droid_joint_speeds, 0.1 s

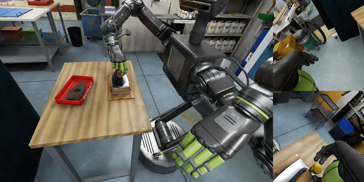R joints 130 27 -124 99 -21 55 113, 396 -23 1010, 0 0 -100, -30 95 0, 32, tips 11 23 124, 24 70 125, 6 71 126, -10 41 58, -22 41 53. L joints -25 77 85 120 87 -115 27, 270 479 1099, 1 0 -100, -97 -26 -1, 96, tips 15 12 123, 21 -106 124, 4 -106 125, -13 -107 122, -28 -104 102. Torso joints 336. Base. Camera 462 596 1406, -20 -73 -65, -98 20 6

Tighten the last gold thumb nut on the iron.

[-0.50, -0.41, 0.48, -0.80, -0.11, 1.39, -1.34, 0.66, 0.014, 0.004, 0.001, 0.000, 0.000, 0.000, 0.010, -0.011, -0.010, 0.000, 0.000, 0.000, 0.000, 0.000, 0.000, 0.00, 0.00, 0.01, 0.00, 0.00, -0.01, 0.00, 0.00, 0.000, 0.000, 0.000, 0.000, 0.000, 0.000, 0.000, 0.000, 0.000, 0.000, 0.000, 0.000, 0.000, 0.000, 0.000, 0.000, 0.000, 0.000, 0.00]
